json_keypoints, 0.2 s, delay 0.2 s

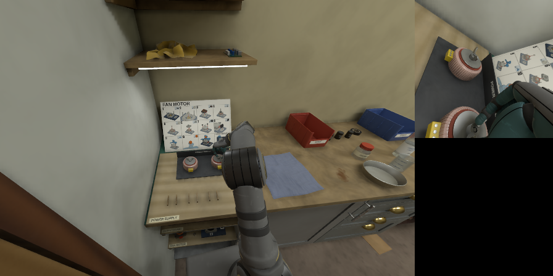R 539 -22 83, 0 0 -100, 61 79 0, 14, tips 14 16 104, 14 48 103, 6 36 57. Base. Camera 22 141 625, 77 -15 -62, -20 -98 0
{"arm": {"points": [538.9, -21.2, 203.4, 528.7, -34.9, 83.4, 549.3, -8.3, 83.4], "thumb": [13.7, 16.0, 104.5], "index": [14.5, 47.9, 102.9], "middle": [5.7, 36.5, 56.7]}, "base": [0.0, 0.0, 0.000]}

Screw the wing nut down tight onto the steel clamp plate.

{"arm": {"points": [541.5, -20.4, 203.4, 533.2, -26.5, 83.4, 549.8, -15.2, 83.4], "thumb": [13.8, 31.2, 101.4], "index": [14.3, 43.6, 101.7], "middle": [5.7, 37.0, 54.6]}}
